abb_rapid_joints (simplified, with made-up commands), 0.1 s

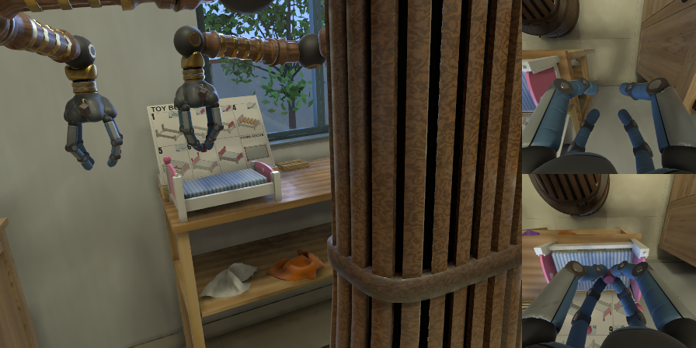R joints -10 76 -84 95 76 -97 60, 449 283 972, -1 -1 -100, 73 68 -1, 18, tips 0 -18 178, 18 0 178, 0 19 179, -20 0 178. L joints 93 89 -99 117 84 -83 -22, 490 563 963, 0 0 -100, -69 73 0, 61, tips 0 40 178, 40 0 179, 0 -41 179, -40 0 178. Torso joints 344. Base. Camera -561 496 1144, 90 -34 -26, -38 -92 -8
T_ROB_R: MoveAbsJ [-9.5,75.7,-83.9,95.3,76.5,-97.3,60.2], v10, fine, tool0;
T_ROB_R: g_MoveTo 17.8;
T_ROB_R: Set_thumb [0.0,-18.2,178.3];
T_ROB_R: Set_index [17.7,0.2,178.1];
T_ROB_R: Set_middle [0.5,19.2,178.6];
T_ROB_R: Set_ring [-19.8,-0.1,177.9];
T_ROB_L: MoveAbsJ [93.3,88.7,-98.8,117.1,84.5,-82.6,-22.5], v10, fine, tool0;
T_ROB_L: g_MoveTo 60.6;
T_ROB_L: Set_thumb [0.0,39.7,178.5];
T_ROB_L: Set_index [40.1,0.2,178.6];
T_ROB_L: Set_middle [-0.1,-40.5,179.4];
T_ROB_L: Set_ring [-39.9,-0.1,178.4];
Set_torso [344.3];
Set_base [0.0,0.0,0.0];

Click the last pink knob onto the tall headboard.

T_ROB_R: MoveAbsJ [-14.7,76.8,-83.7,90.0,76.6,-95.8,60.2], v300, fine, tool0;
T_ROB_R: g_MoveTo 3.4;
T_ROB_R: Set_thumb [0.0,-1.5,168.4];
T_ROB_R: Set_index [-7.3,-0.6,163.0];
T_ROB_R: Set_middle [0.3,-6.7,162.7];
T_ROB_R: Set_ring [4.1,0.6,163.0];
T_ROB_L: MoveAbsJ [93.3,88.7,-98.8,117.1,84.6,-82.6,-22.5], v10, fine, tool0;
T_ROB_L: g_MoveTo 60.4;
T_ROB_L: Set_index [40.9,1.0,179.2];
T_ROB_L: Set_middle [0.4,-40.3,178.5];
T_ROB_L: Set_ring [-40.0,0.0,178.3];
